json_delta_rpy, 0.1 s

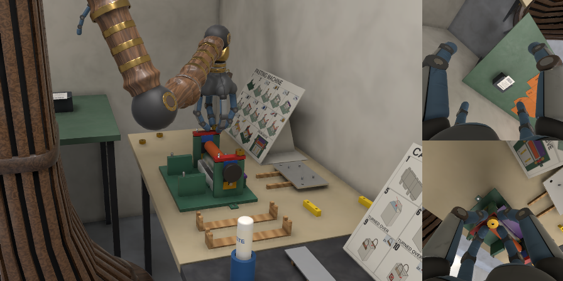R 486 -73 157, 1 -1 -100, 6 -100 1, 36, tips 0 -28 179, 28 0 179, 0 28 179, -28 0 179. L 204 661 382, 0 0 -100, 0 -100 0, 195, tips 0 110 179, 110 0 179, 0 -110 179, -110 0 179. Base. Camera 51 -1338 605, 30 89 -35, 95 -31 2

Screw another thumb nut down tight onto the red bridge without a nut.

{"right": {"position": {"x": -0.5, "y": -0.3, "z": 0.0}, "rotation": {"roll": 0.0, "pitch": -0.2, "yaw": 11.7}}}
